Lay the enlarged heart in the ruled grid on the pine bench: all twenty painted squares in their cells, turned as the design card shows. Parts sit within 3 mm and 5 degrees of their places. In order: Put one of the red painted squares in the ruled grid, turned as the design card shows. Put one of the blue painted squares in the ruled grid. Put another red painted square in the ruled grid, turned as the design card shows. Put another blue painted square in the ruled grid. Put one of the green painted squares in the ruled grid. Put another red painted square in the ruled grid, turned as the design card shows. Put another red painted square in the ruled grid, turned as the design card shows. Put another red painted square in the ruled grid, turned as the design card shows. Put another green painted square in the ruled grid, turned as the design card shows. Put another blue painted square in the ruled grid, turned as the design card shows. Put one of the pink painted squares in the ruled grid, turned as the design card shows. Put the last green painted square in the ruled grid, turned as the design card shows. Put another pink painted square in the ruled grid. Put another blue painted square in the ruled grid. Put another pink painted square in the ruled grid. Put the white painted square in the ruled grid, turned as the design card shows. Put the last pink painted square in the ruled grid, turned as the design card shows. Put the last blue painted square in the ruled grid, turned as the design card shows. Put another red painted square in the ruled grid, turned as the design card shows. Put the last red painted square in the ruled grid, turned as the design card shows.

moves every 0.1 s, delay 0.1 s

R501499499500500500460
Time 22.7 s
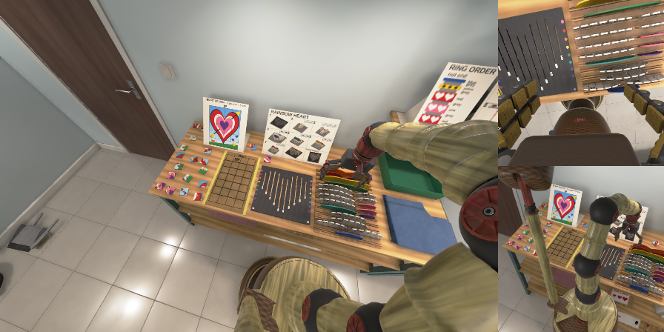C556 R596657335500600500593500464132e560533253

R505502504500500500460
R513506514500500500460
R523511525
R531516533500500500460
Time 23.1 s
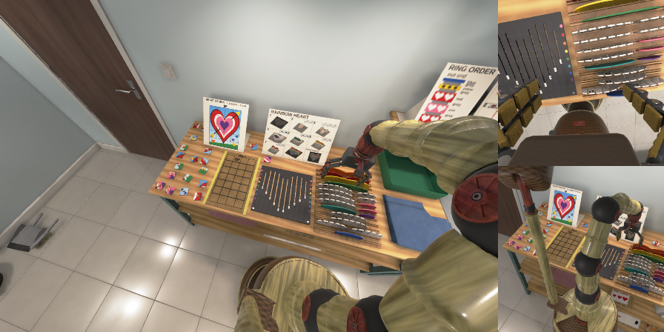C556 R600659340500600500593500464126e563534257

R535519537501499500460
R535519538502498500460
R535518538502498499460
R536517539502499498460
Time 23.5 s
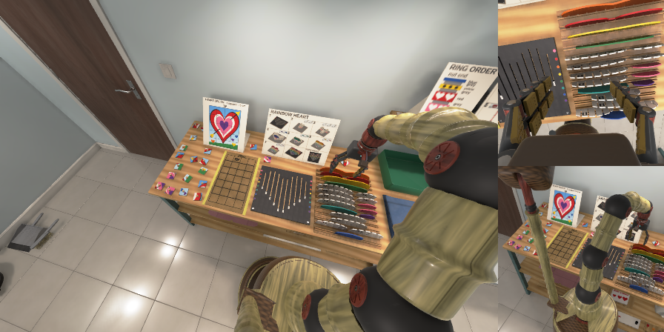C556 R614668355499600500594501465091e572543273

R536518539503499499460
R535519539503499499460
R536519539502498499460
R536518540502498498467
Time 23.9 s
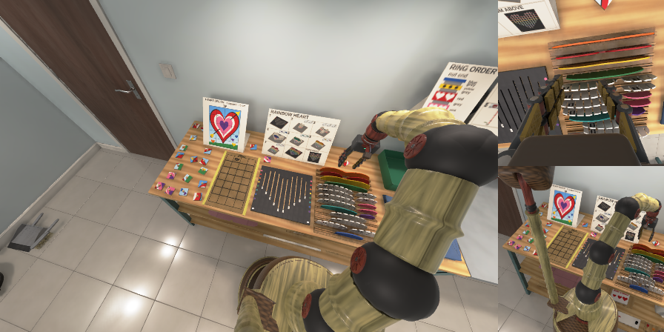C556 R629677373500600501594501467054e583556289

R535518540
R535518539503499499500
R535520538503498499500
R534522538
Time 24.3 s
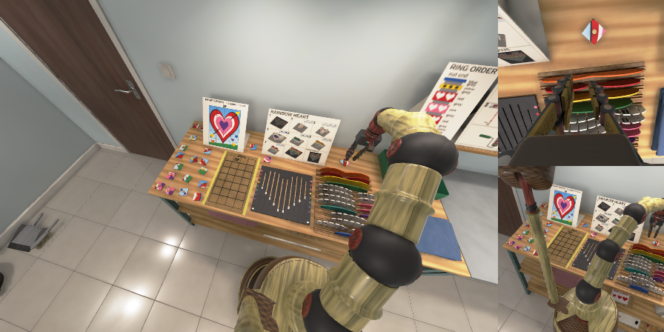C556 R644686390500600503595501469026e593573302

R531526535502498499500
R526531529503498498500
R517530519
R508524508
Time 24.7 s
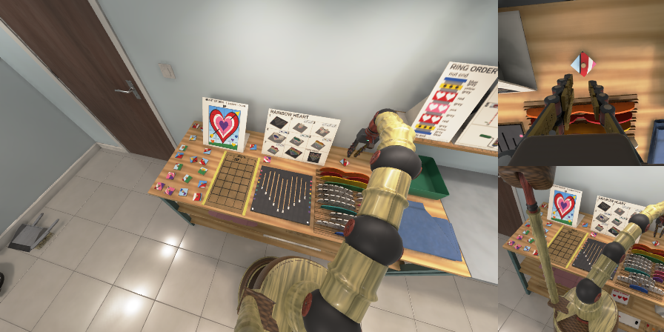C556 R656699404501600504596500471026e601598313

R502514501502499499500
R500504499
hold
hold
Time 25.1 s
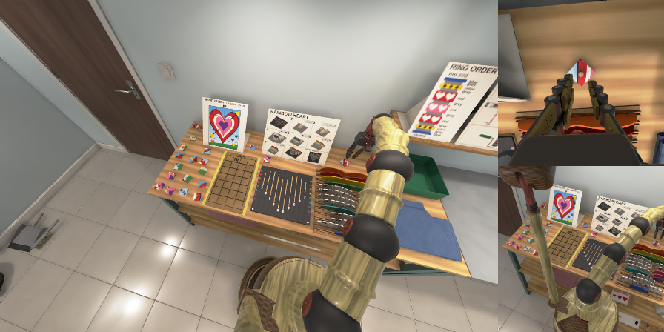C556 R658704405501600506596500472026e603605315

hold
hold
hold
R498496497
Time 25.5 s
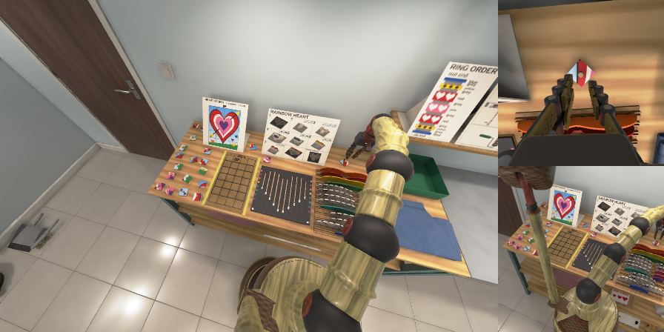C556 R658704405502600506596500472026e603605315

hold
hold
hold
hold
R499506500
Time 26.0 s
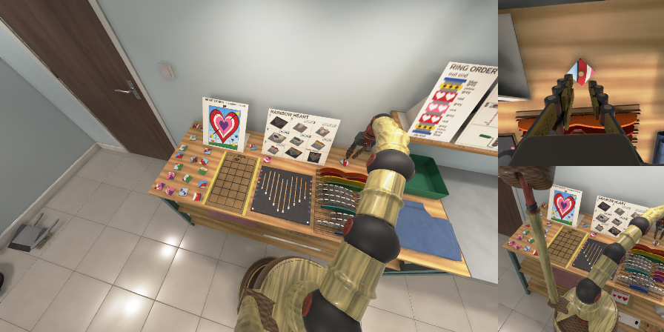C556 R658704405502600506596500472026e603604315

R500514502
R501520503
R501521503
R500520501
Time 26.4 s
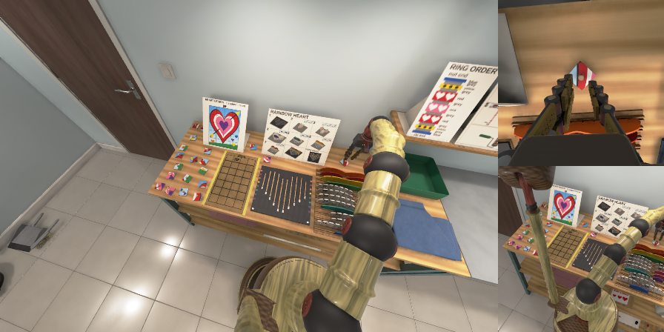C556 R658710407501600506596500472026e604609316

R499518499500500500474
R499513499
R499509498
R499503499
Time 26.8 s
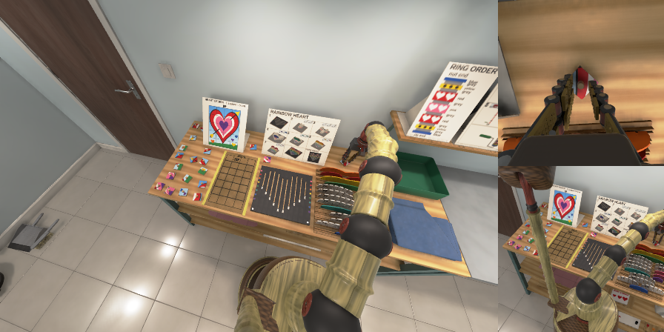C556 R658718407501600505596500472026e604616318

R499500498
hold
hold
hold
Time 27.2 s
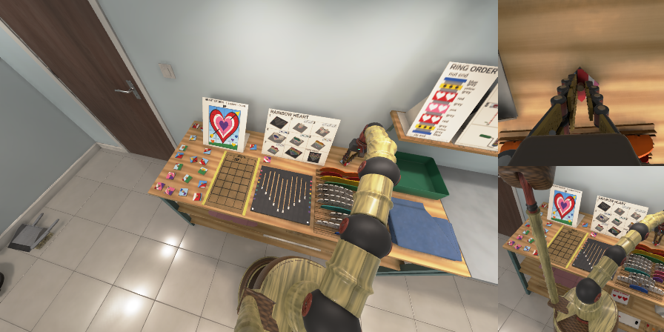C556 R658720407501600505596500472010e605617318

hold
R498485498
R495470497
R484455495501499500500
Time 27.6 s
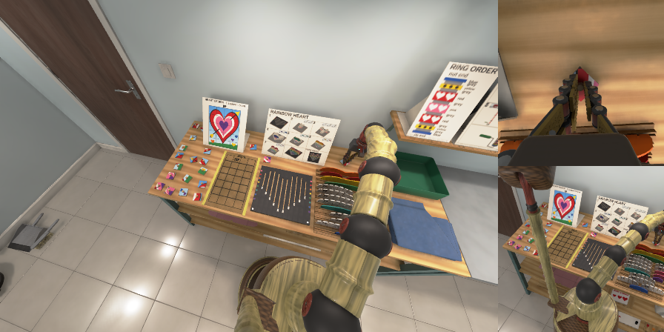C556 R658718407501600505596500472009e604616317

R472452491500497500500
R462454489499495500500
R454462488498493500500
R449472487498493501500
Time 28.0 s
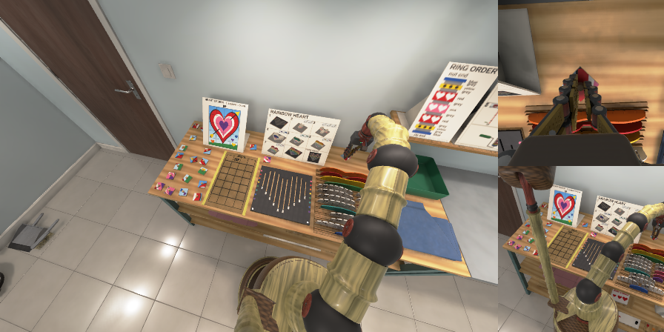C556 R648700404502600507597500476009e597594313

R445479487499493501500
R443486485499493501500
R442491485498493501500
R442497485498492501500
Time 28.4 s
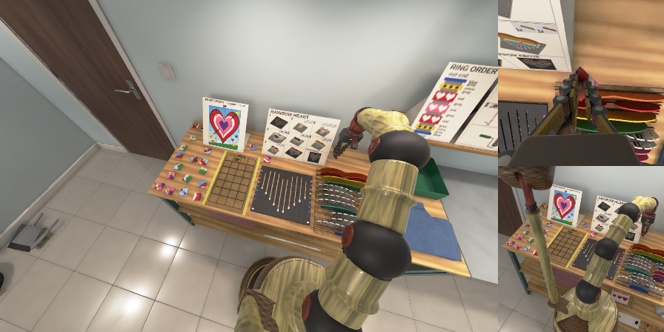C556 R626690399501600506599500486009e585576307

R442501486499492501500
R441504485499493501500
R442505485499493501500
R443507485499493501500
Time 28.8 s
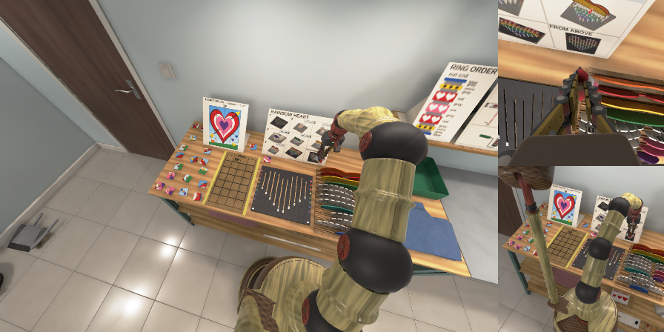C556 R601691393501600504600499497009e573567304

R444508486499493501500
R443509486499493501500
R443509486500493501500
R444510486500493500500
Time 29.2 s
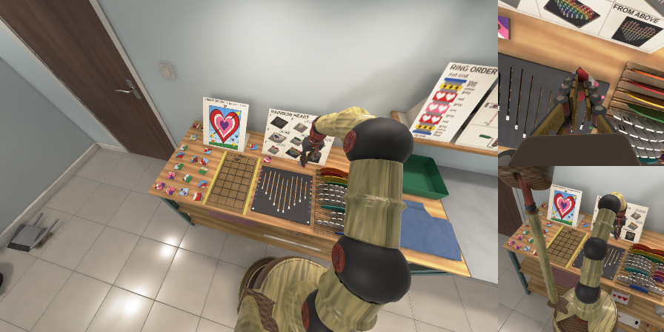C556 R576695388500600503600500508009e561563302

R444508486499493500500
R444509486499493501500
R444508487499493501500
R443508486499493501500
